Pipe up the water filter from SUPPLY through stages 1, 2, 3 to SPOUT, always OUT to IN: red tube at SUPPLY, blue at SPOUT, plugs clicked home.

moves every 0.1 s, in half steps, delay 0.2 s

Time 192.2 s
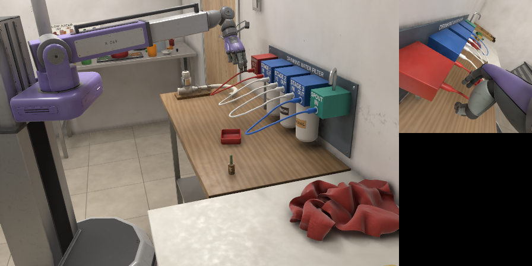C524 R532598639514599502515500401045t515517622i524578623m506578623r491531578l481532570e495550653

R416444477510502473500
R420444476511500465500
R424446478513500461500
R428444480513500459500
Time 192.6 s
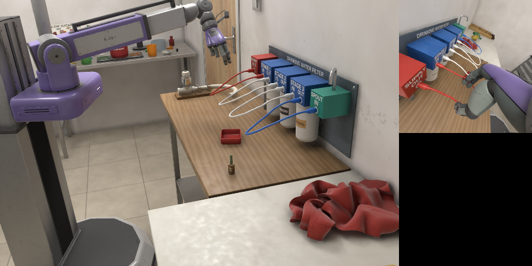C524 R518588635529595507514503401045t515517622i524578623m506578623r491531578l481532570e477544647

R434442481513500461500
R449444488513500467500
R467448493510500473500
R482458499507500481500
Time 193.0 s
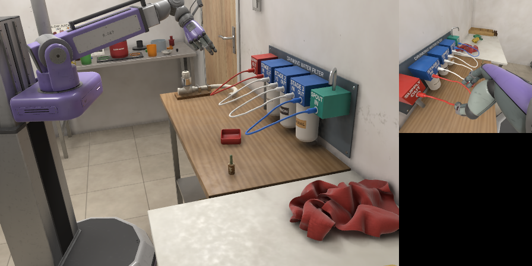C524 R503574632557580517517509402045t515517622i524578623m506578623r491531578l481532570e446539637

R492468503
R498482500
R500494498500500498500
hold
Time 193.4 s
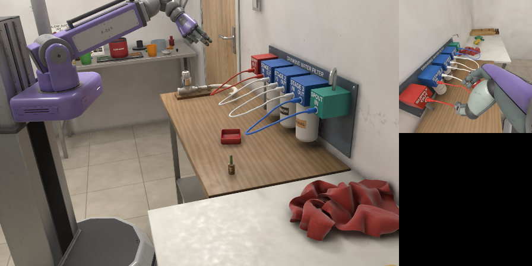C524 R501567632564575519517510402045t515517622i524578623m506578623r491531578l481532570e441536636

hold
hold
hold
hold
